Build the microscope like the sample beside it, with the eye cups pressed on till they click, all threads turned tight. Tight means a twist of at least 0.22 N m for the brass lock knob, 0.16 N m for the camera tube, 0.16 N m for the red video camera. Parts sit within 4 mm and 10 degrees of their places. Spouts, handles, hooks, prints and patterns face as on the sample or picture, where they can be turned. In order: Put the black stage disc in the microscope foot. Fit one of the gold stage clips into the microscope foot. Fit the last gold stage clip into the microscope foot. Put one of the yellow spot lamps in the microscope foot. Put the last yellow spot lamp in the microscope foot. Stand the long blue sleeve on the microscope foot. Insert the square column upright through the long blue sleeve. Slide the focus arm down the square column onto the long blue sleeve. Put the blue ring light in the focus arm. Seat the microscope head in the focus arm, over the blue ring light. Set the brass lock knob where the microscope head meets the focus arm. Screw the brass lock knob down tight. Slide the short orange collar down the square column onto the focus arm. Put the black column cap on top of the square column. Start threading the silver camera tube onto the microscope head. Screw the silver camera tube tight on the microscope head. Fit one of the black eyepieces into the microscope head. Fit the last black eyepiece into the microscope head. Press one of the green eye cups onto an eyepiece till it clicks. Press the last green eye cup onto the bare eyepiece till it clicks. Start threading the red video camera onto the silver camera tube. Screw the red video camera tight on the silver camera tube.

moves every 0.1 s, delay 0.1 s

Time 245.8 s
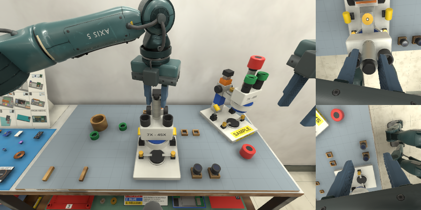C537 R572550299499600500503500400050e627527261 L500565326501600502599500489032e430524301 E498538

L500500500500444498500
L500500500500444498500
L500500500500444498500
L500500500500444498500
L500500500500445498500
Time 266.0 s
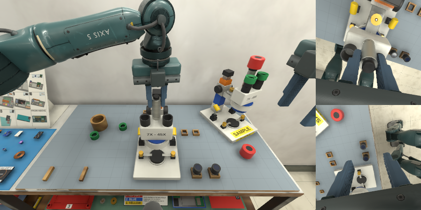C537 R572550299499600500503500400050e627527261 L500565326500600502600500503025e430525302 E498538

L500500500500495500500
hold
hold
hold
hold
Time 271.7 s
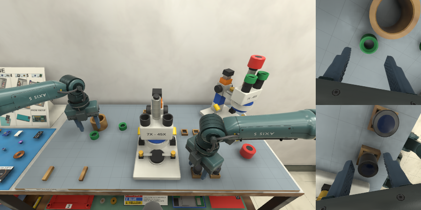C537 R537626309500600500551500414050e606551291 L428618351500600500596500527057e393547287 E498538

R500500500500500500466
hold
hold
hold
hold
hold
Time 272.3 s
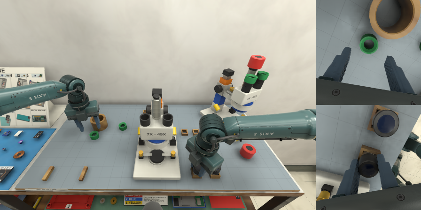C537 R537626309500600500551500414028e606551291 L428618351500600500596500527057e393547287 E498538

hold
hold
R500492500
R500485500
R500479500
R498476498
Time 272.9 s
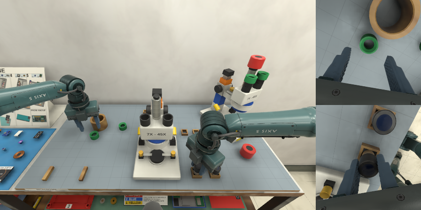C537 R537620309500600500551500414028e607548291 L428618351500600500596500527057e393547287 E498538

R492471490500501500500
R486467481500503500500e495483505
R481465474500504500500e489480508
R477464471500504500500
R475463472500504500500
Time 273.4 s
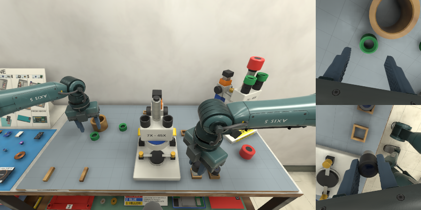C537 R529605299500600501547501412028e603541294 L428620351500600500596500527057e393547287 E498538

R474461475500504500500
R473459481500505500500
R472458486500505500500
R471457496500505501500e471473508
R471457505500505501500e472473505
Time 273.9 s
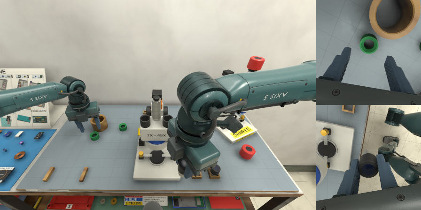C537 R515582291500600502539502408028e589528300 L428619351500600500596500527057e393547287 E498538

R472459515500505500500e474477504
R474462523500504500500e475480503
R476466531500504500500
R478469535501504500500
R478471538501504501500
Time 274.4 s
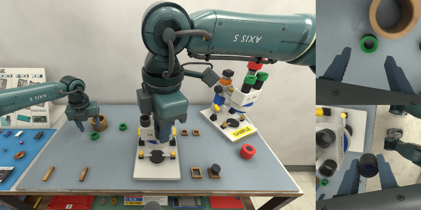C537 R501562304500600502531502405028e575518302 L428619351500600500596500527057e393547287 E498538

R479474538501503501500
R481487535501503500500
R484501528501503500500
R491511517
R497513507
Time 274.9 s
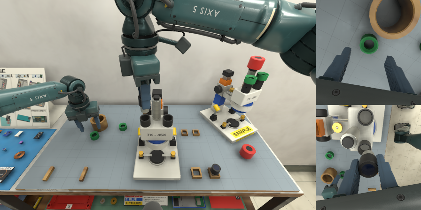C537 R493557319500600502526502404028e565517303 L428619351500600500596500527057e393547287 E498538

R500509501501500500500
R500504500
hold
hold
R500506500
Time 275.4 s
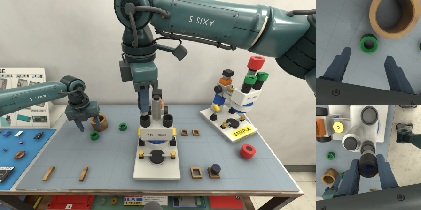C537 R492560320500600503526503404028e565518304 L428619351500600500596500527057e393547287 E498538

R501512501
R501513501
R501510501
R500509500
R500509500
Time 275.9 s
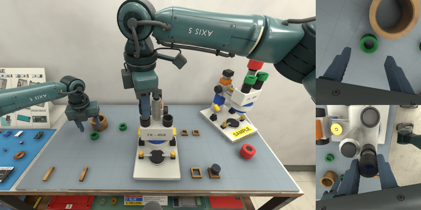C537 R493566320500600503526503404028e565521305 L428619351500600500596500527057e393547287 E498538

R500509500
R500508501
R500508501
R500507500
R500505500
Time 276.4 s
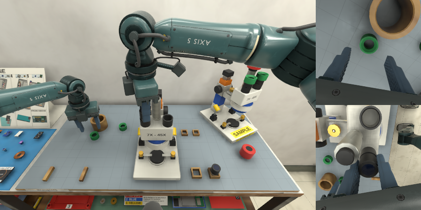C537 R493570320500600503526503404028e566523305 L428619351500600500596500527057e393547287 E498538

hold
hold
R500500500
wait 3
R500500500500500500510
hold
hold
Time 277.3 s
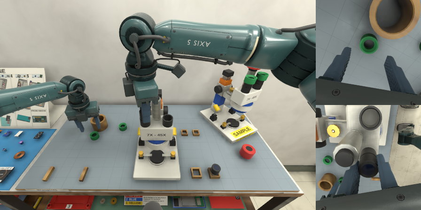C537 R493570320500600503526503404035e566523305 L428619351500600500596500527057e393547287 E498538

hold
hold
hold
R500492500
R500482500
R500471499
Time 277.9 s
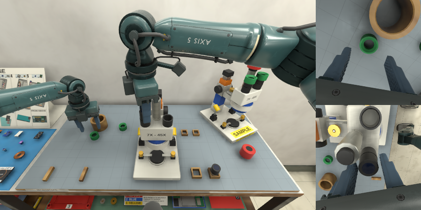C537 R493566320500600503526503404038e565521305 L428619351500600500596500527057e393547287 E498538

R503467497500500499512
R511467491500501499500
R521473484500503500500
R533490477499504501500
R541506472499505500500
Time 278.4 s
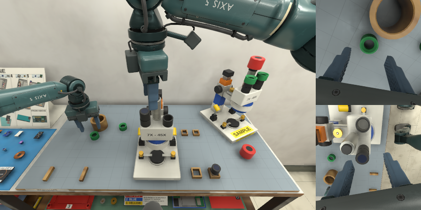C537 R501553314500600503523503403050e573515302 L428619351500600500596500527057e393547287 E498538

R546517472499505500500
R547520475499505500500
R549522482499506500500e549512481
R551523488499506499500
R552523497499506499500
